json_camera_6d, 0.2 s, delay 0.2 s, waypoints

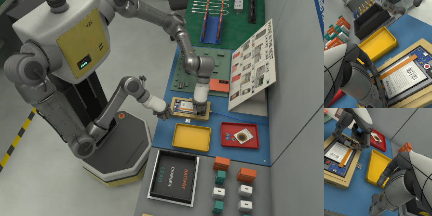R 5 39 1169, 16 59 79, 90 24 -36, 9, tips 17 33 122, 18 69 123, 7 47 80, -11 43 71. L 174 4 1233, 5 60 80, 19 -79 58, 19, tips 16 -27 122, 18 -75 124, 7 -48 75, -11 -45 67. Base. Camera 1860, -6 -56 -82
{"right": {"position": [0.005, 0.039, 1.169], "rotation": [0.398, -0.770, 0.499, 0.904, 0.236, -0.356], "gripper": 0.009, "thumb": [0.017, 0.033, 0.122], "index": [0.018, 0.069, 0.123], "middle": [0.007, 0.047, 0.080], "ring": [-0.011, 0.043, 0.071]}, "left": {"position": [0.174, 0.004, 1.233], "rotation": [-0.980, -0.123, 0.155, 0.191, -0.794, 0.577], "gripper": 0.019, "thumb": [0.016, -0.027, 0.122], "index": [0.018, -0.075, 0.124], "middle": [0.007, -0.048, 0.075], "ring": [-0.011, -0.045, 0.067]}, "base": [0.000, 0.000, 0.000]}

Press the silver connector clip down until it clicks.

{"right": {"position": [0.005, 0.039, 1.170], "rotation": [0.396, -0.770, 0.501, 0.904, 0.231, -0.359], "gripper": 0.009, "thumb": [0.017, 0.033, 0.122], "index": [0.018, 0.069, 0.123], "middle": [0.007, 0.048, 0.080], "ring": [-0.011, 0.043, 0.071]}, "left": {"position": [0.174, 0.004, 1.233], "rotation": [-0.980, -0.124, 0.153, 0.190, -0.797, 0.574], "gripper": 0.019, "thumb": [0.016, -0.027, 0.122], "index": [0.018, -0.075, 0.124], "middle": [0.006, -0.047, 0.080], "ring": [-0.011, -0.043, 0.071]}, "base": [0.000, 0.000, 0.000]}
